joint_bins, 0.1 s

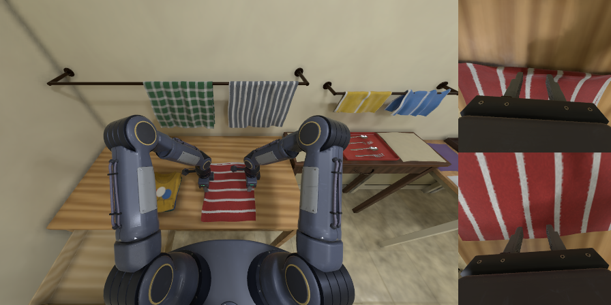R joints -7 55 3 100 -41 35 -45, 465 -107 852, 0 0 -100, 100 -1 0, 45. L joints -6 54 2 102 -41 34 133, 461 121 852, 0 0 -100, 100 -1 0, 45. Torso joints 585. Base. Head 0 49. Camera 52 0 1596, 66 0 -75, 0 -100 0

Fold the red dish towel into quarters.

128 129 128 128 128 127 128 105 128 129 128 128 127 127 129 104 128 128 128 128 128 128
